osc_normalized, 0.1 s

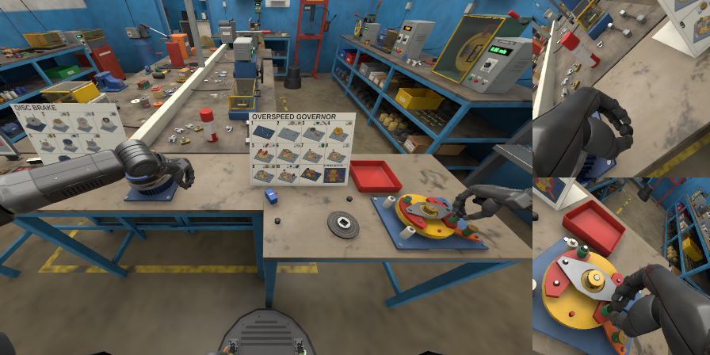R 378 -603 119, 0 0 -100, 100 0 0, 13, tips 15 32 124, 25 60 126, 6 59 125, -10 42 56, -22 42 51. L 512 283 109, 0 -1 -100, -99 13 0, 13, tips 15 -31 125, 24 -58 126, 6 -58 125, -10 -43 56, -22 -42 51. Base. Head 0 45. Camera 72 -1 578, 71 0 -71, 0 -100 0

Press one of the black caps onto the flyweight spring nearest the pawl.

[0.001, -0.001, -0.007, -0.014, -0.014, 0.000, 0.99, 0.000, 0.000, 0.000, 0.000, 0.000, 0.000, 0.000, 0.000, 0.000, 0.000, 0.000, 0.000, 0.000, 0.000, 0.000, 0.000, 0.000, 0.000, 0.000, 0.000, 0.000, 1.00, -0.009, 0.001, -0.005, 0.000, 0.009, -0.003, 0.007, -0.008, 0.001, 0.000, 0.000, 0.000, 0.000, 0.000, 0.000, 0.000, 0.000, 0.000, 0.000, 0.000]
